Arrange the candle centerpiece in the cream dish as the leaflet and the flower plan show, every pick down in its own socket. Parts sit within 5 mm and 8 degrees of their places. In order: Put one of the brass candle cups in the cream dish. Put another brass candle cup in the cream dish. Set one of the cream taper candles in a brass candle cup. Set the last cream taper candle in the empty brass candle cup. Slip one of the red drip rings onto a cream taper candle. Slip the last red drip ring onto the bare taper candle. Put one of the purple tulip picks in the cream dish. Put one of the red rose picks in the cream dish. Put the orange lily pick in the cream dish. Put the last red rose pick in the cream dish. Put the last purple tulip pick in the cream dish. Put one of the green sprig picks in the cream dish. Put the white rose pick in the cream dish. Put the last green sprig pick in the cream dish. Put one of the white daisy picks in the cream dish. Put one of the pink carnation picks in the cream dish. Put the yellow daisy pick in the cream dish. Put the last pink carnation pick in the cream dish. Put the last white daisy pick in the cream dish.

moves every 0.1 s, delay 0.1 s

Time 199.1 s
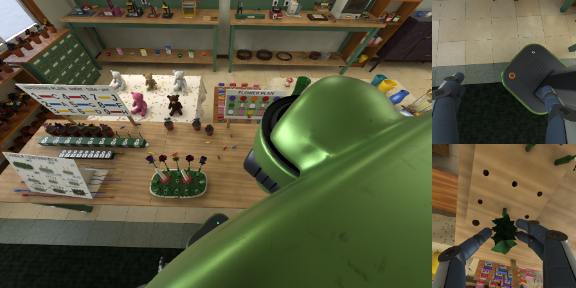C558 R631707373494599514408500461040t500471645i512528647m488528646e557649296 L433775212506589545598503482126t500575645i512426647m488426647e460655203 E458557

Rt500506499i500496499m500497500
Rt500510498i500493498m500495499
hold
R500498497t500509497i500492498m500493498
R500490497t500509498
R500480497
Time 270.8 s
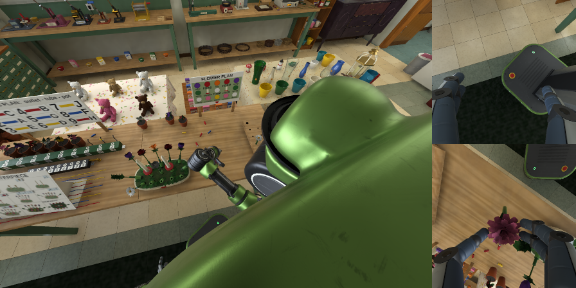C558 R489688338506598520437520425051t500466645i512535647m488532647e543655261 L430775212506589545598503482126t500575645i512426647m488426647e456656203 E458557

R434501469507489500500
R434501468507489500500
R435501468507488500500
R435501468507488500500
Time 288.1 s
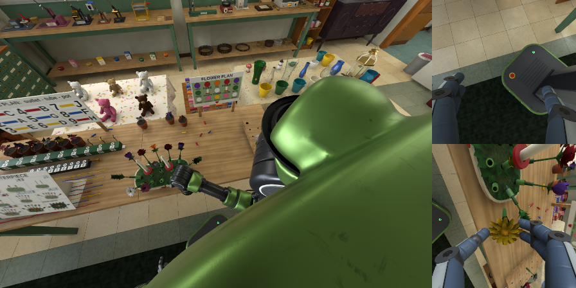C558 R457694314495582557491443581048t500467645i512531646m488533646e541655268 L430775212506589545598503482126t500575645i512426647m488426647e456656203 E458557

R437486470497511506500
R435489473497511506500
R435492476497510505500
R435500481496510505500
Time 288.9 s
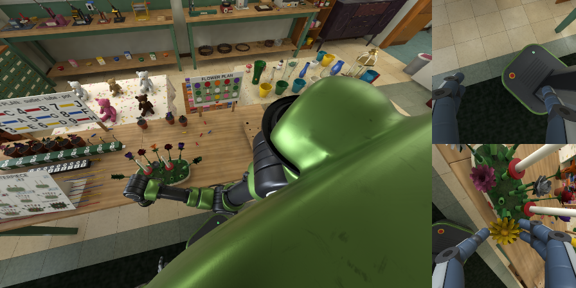C558 R416692302499585552517449584048t500467645i512531646m488533646e505654275 L431775212506589545598503482126t500575645i512426647m488426647e457656203 E458557

R493509502
hold
hold
hold
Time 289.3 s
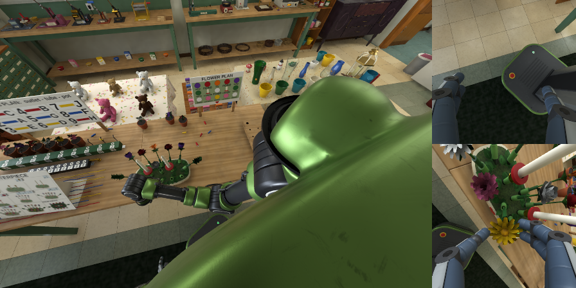C558 R413695303498586552518450584048t500467645i512531646m488533646e502653275 L431775212506589545598503482126t500575645i512426647m488426647e457656203 E458557

hold
hold
hold
R499501498
hold
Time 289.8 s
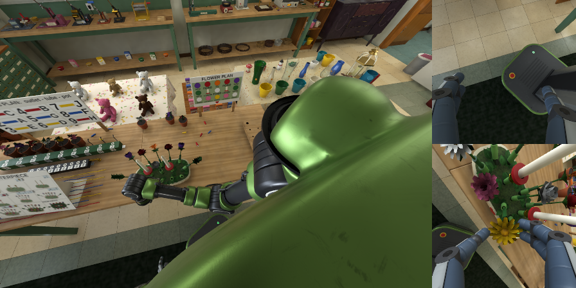C558 R413695303498586551518450584048t500467645i512531646m488533646e502653275 L431775212506589545598503482126t500575645i512426647m488426647e457656203 E458557

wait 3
R500503500
R499505501499501499500
R499506502
R498506502499501498500
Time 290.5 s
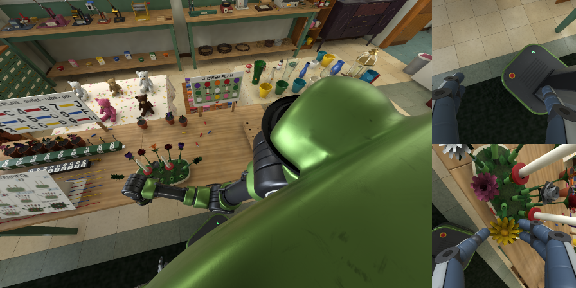C558 R413696303499586551518450585048t500467645i512531646m488533646e502653276 L431775212506589545598503482126t500575645i512426647m488426647e457656203 E458557

R499506502499500499500
R499506502
R499507502
R499507502
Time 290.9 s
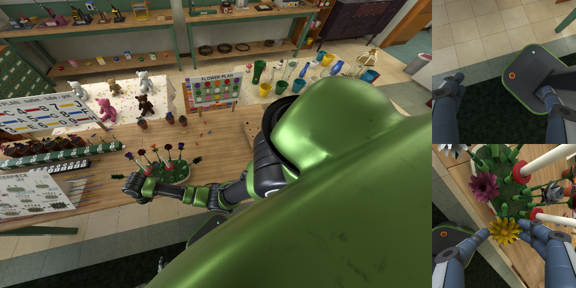C558 R413698304500587550518451585048t500467645i512531646m488533646e501652276 L431775212506589545598503482126t500575645i512426647m488426647e457656203 E458557

R499507502
R498506502
R499506502
R499506502
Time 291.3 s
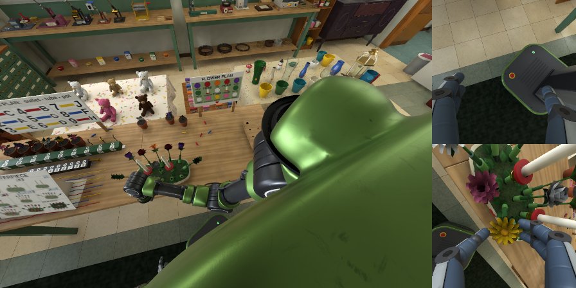C558 R412700306500587550518451585048t500467645i512531646m488533646e500652276 L431775212506589545598503482126t500575645i512426647m488426647e457656203 E458557

R499507502
R499507502
R499507502
R499507502
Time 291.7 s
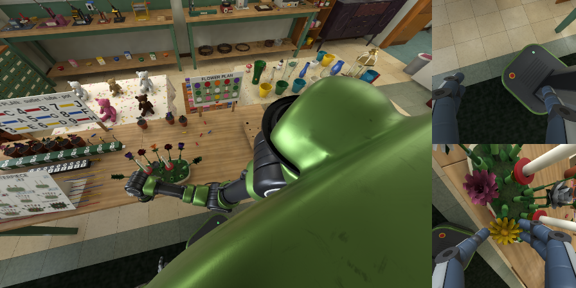C558 R412702307500587550518451585048t500467645i512531646m488533646e500652277 L431775212506589545598503482126t500575645i512426647m488426647e457656203 E458557

R499506503
R499506502
R499504501
hold
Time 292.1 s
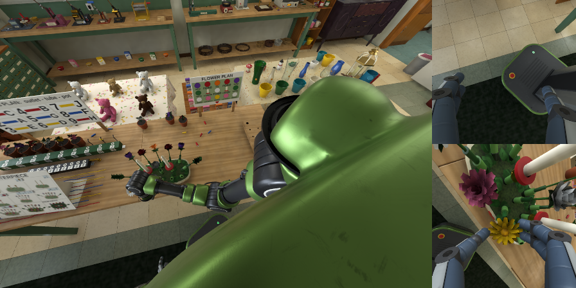C558 R411704308500587550518451585048t500467645i512531646m488533646e500652277 L431775212506589545598503482126t500575645i512426647m488426647e457656203 E458557

R500501499
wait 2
Rt500503499i500498500m500498500
Rt500501500i500499500m500499500
Rt500498500i500502500m500502500
Rt500497500i500503500m500503500
Rt500496500i500504500m500504500
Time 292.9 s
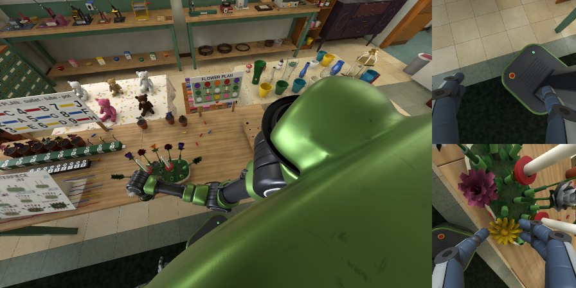C558 R411705309500587550518451585050t500466645i512532646m488534647e500652277 L431775212506589545598503482126t500575645i512426647m488426647e457656203 E458557

Rt500492500i500508500m500508500
Rt500492500i500509500
hold
hold
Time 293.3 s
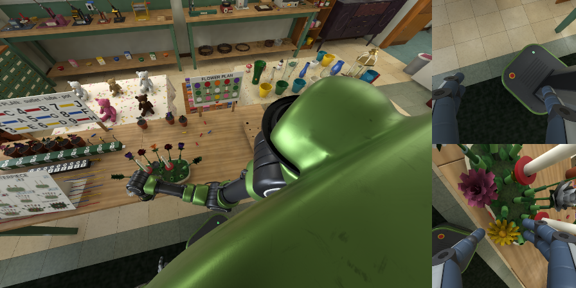C558 R411705309500587550518451585065t500458645i512540646m488541647e500652277 L431775212506589545598503482126t500575645i512426647m488426647e457656203 E458557

hold
R501495495m500501500
R504485490
R515477489501498499500
R529473494502496498500
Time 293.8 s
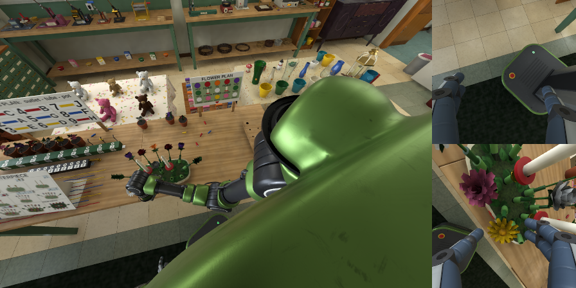C558 R412703308500587550518451585069t500457645i512543646m488543646e500652277 L431775212506589545598503482126t500575645i512426647m488426647e457656203 E458557

R545477503503494497500
R555484514504492496500
R561492522504491496500
R563498527504491496500
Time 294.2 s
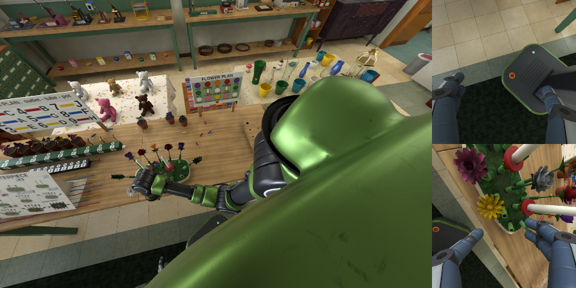C558 R425695308498585552511448585069t500457645i512543646m488543646e511655276 L431775213506589545598503482126t500575645i512426647m488426647e457656203 E458557

R562502529504491496500
R561504530504491496500
R560505531504492496500
R560505532504492496500
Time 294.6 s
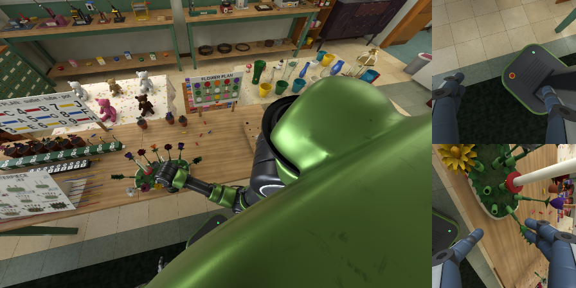C558 R446694319495583555500445583069t500457645i512543646m488543646e528656272 L431775212506589545598503482126t500575645i512426647m488426647e456656203 E458557

R560505533504492495500
R560505534503492495500
R559505534503493494500
R559505535503493494500
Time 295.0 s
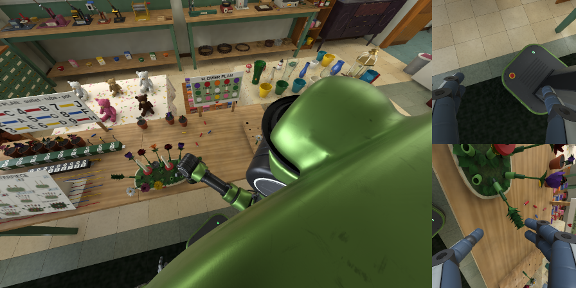C558 R466696331493582557489442581069t500457645i512543646m488543646e540655265 L431775212506589545598503482126t500575645i512426647m488426647e456656203 E458557

R559505534502493494500
R560505533502493493500
R561506531501493492500
R561506530500493492500
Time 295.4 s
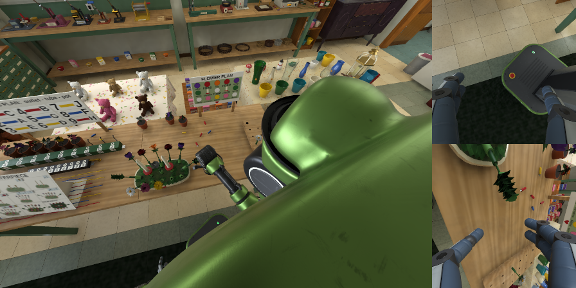C558 R487697343493581558478442578069t500457645i512543646m488543646e542654256 L430775212506589545598503482126t500575645i512426647m488426647e456656203 E458557

R562505529499493492500
R563504528498493492500
R564502527497493491500
R565501526497493491500
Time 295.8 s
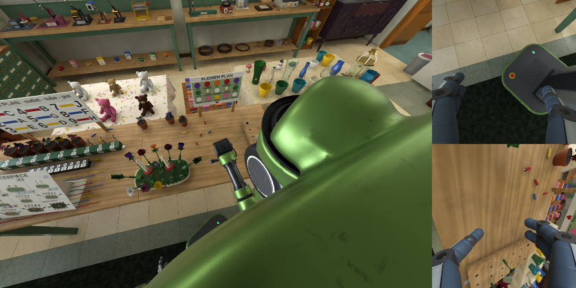C558 R508699353495582556466445577069t500457645i512543646m488543646e535654252 L430775212506589545598503482126t500575645i512426647m488426647e456656203 E458557

R566500524496494491500
R567499523495494491500
R567497522494494492500
R568496521493494492500
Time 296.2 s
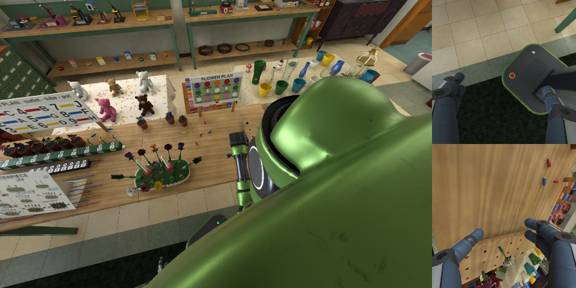C558 R530699362498586552455453576069t500456645i512543646m488543646e529655258 L431775212506589545598503482126t500575645i512426647m488426647e456656203 E458557

R568496519492494492500
R568496518492494492500
R568495518491495493500
R568494519490495494500
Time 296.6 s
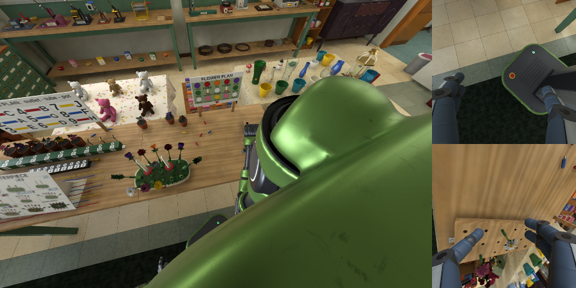C558 R553698368501590544445464576069t500456645i512543646m488543646e527656270 L430775212506589545598503482126t500575645i512426647m488426647e456656203 E458557

R568494519489495494500
R568494520489495494500
R568495520488495494500
R568496521488495495500
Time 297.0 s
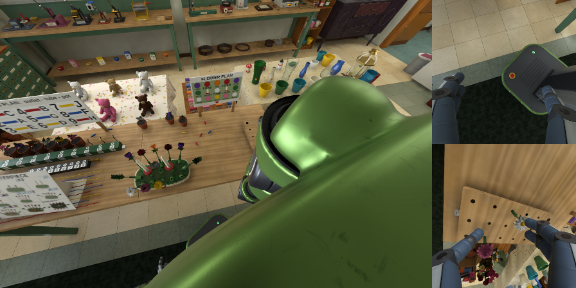C558 R576696375504595532439477576069t500456645i512543646m488543646e533655287 L430775212506589545598503482126t500575645i512426647m488426647e456656202 E458557

R567501521488495495500
R565508520488495494500
R555515516489496494500
R540522511492497495500
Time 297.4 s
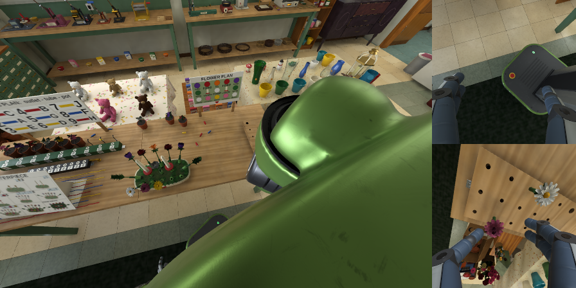C558 R599697381508598518433491574069t500456645i512543646m488543646e544649304 L430775212506589545598503482126t500575645i512426647m488426647e456656202 E458557

R524520506496498497500
R511513502
R504505500500499499500
hold
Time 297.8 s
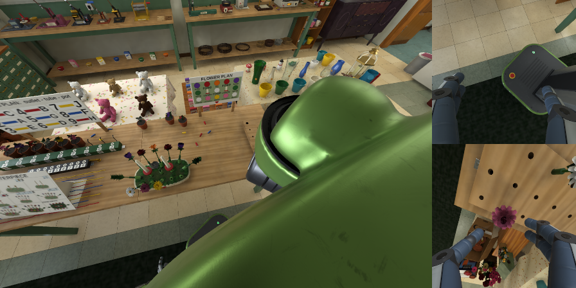C558 R610703384511599511431499572069t500456645i512543646m488543646e549645311 L430775212506589545598503482126t500575645i512426647m488426647e455656202 E458557

hold
hold
R500507498
R500514498
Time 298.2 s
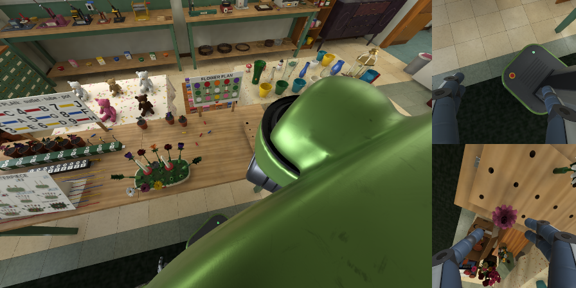C558 R610704385511599511430500572069t500456645i512543646m488543646e550645312 L430775212506589545598503482126t500575645i512426647m488426647e456656202 E458557

R499520498
R499521498500500499500
R499521498
R500520498
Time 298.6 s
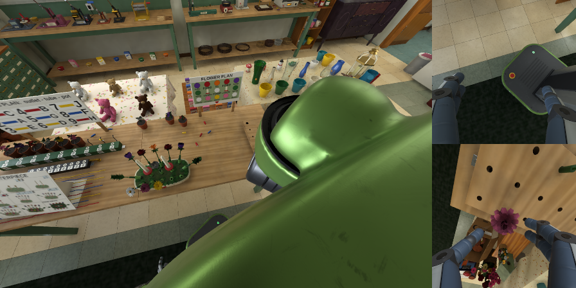C558 R610710385511599511430500572069t500456645i512543646m488543646e550644313 L430775212506589545598503482126t500575645i512426647m488426647e456656202 E458557

R500514498
hold
hold
hold
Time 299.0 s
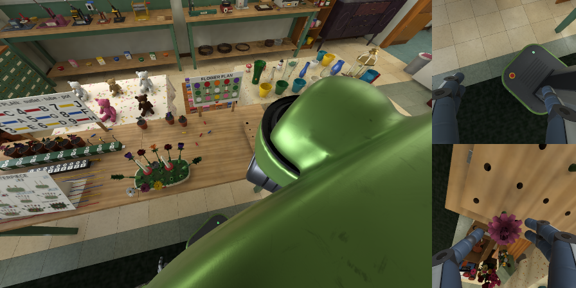C558 R610715385512599511430501572069t500456645i512543646m488543646e550644313 L430775212506589545598503482126t500575645i512426647m488426647e456656202 E458557

Rt500505500i500496500m500496500
Ri500495500m500495500
Rt500505500i500495500m500495500
Rt500505500i500495500m500495500
Rt500505500i500495500m500495500
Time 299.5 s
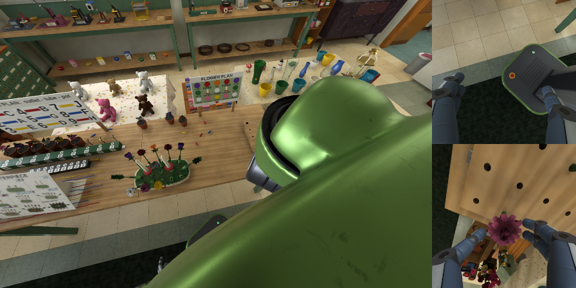C558 R610715385512599511430501572060t500461645i512538646m488538647e550644313 L430775212506589545598503482126t500575645i512426647m488426647e456656202 E458557

Rt500505500i500495500m500495500
Rt500505500i500495500m500495500
Rt500499500i500501500m500495500
Ri500501500m500499500
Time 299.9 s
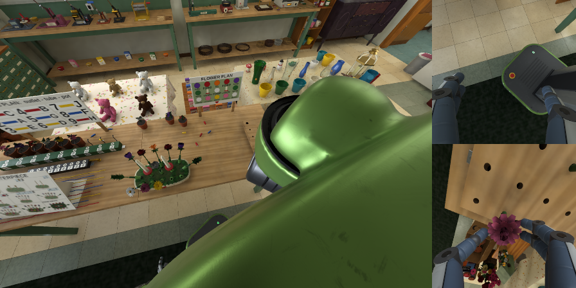C558 R610715385512599511430501572052t500465645i512535647m488533647e550644313 L430775212506589545598503482126t500575645i512426647m488426647e456656202 E458557

Rt500504500i500497500m500498500
R500497498t500508499i500495499m500497499
R500488498
R499476497m500496499
R497466496501501500500
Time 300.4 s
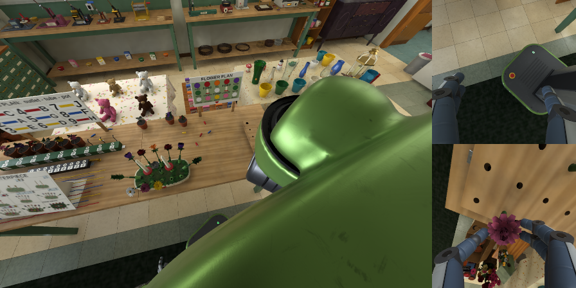C558 R610714385512599511430501572051t500466645i512535646m488533646e550644313 L430775212506589545598503482126t500575645i512426647m488426647e455656202 E458557

R493462494502501501500i500495500
R481462489505501502500
R467463482508501504500
R453468475511501505500
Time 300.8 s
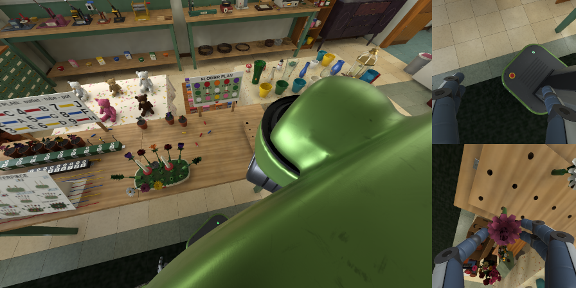C558 R608702384511598513431498573051t500466645i512535647m488533646e548646309 L430775212506589545598503482126t500575645i512426647m488426647e455656202 E458557

R445473472513501505500
R439479471514500505500
R437482472514500505500
R436485475514500505500
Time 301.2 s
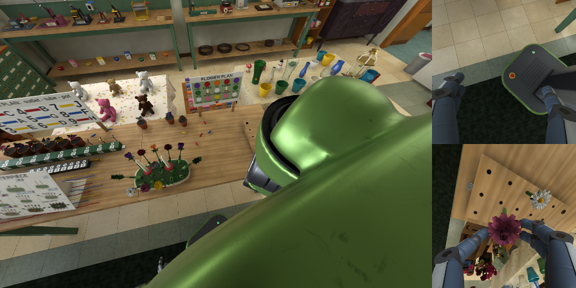C558 R590691376507596527432485572051t500466645i512535647m488533646e538653294 L430775212506589545598503482126t500575645i512426647m488426647e456656202 E458557

R435487477514501506500
R433489481514502507500
R432491484514502509500
R432492487514503510500
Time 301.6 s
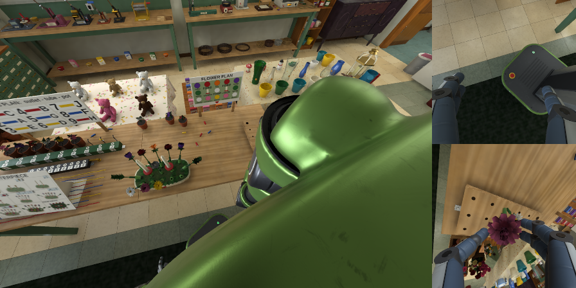C558 R568686369502590543434469569051t500466645i512535647m488533646e529656276 L430775212506589545598503482126t500575645i512426647m488426647e456656202 E458557

R431493489513504511500
R431493490512505512500
R431494491511506514500
R431494491510506515500
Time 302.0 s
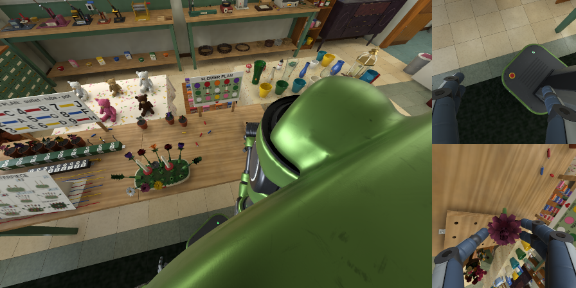C558 R545683366495583556442452566051t500466645i512535647m488533646e526656262 L430775212506589545598503482126t500575645i512426647m488426647e456656203 E458557

R431494489508507515500
R430494487506507515500
R431493484505507515500
R431493481504507514500
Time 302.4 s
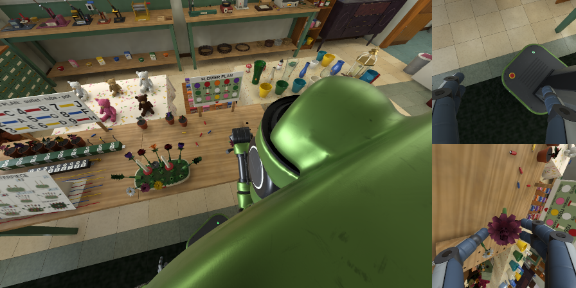C558 R518680363487574566458436564051t500466645i512535647m488533646e531654253 L430775212506589545598503482126t500575645i512426647m488426647e456656203 E458557

R432493478502508514500
R433494474500508514500
R435495470499508513500
R437497466497507513500
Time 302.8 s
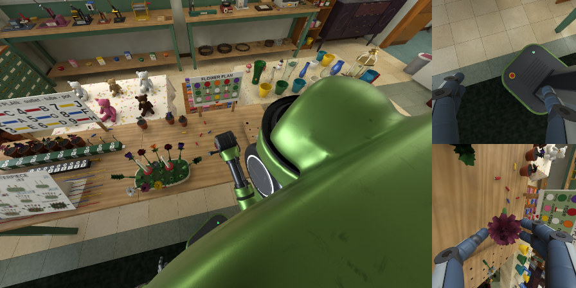C558 R498677358483570569473429565051t500466645i512535647m488533646e536654253 L430775212506589545598503482126t500575645i512426647m488426647e456656203 E458557

R439499462496508512500
R440501459494508511500
R442504456493508510500
R444508454492508509500
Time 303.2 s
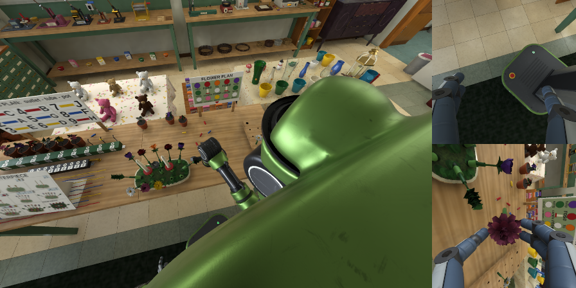C558 R477676346480570568489429570051t500466645i512535647m488533646e541654258 L430775212506589545598503482126t500575645i512426647m488426647e456656203 E458557

R447512452490509508500
R449515450489509507500
R451518449488509505500
R451522450488510504500
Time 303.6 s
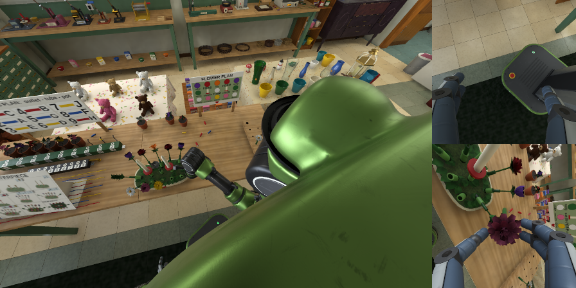C558 R459679331481575563504436577051t500466645i512535647m488533646e541655265 L431775212506589545598503482126t500575645i512426647m488426647e456656203 E458557

R452527452487510502500
R452531456487510501500
R454535463488509500500
R462535475490508500500
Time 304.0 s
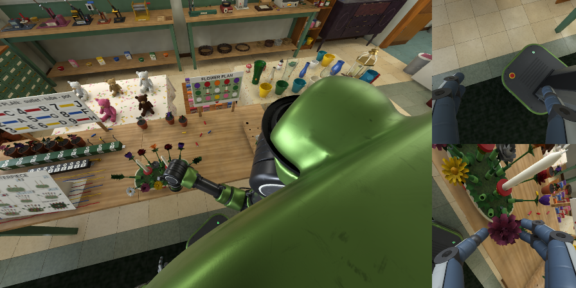C558 R441689314486583553516449584051t500466645i512535647m488533646e530656272 L431775212506589545598503482126t500575645i512426647m488426647e456656203 E458557

R472532487493505500500
R484522495496503500500
hold
hold
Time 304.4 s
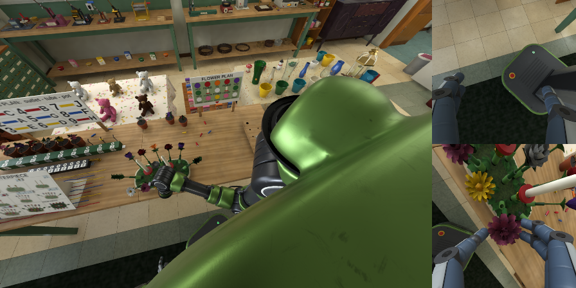C558 R433698310490587548521455587051t500466645i512535647m488533646e524656273 L431775212506589545598503482126t500575645i512426647m488426647e457656203 E458557

hold
R499501498
hold
R499502499499500500500
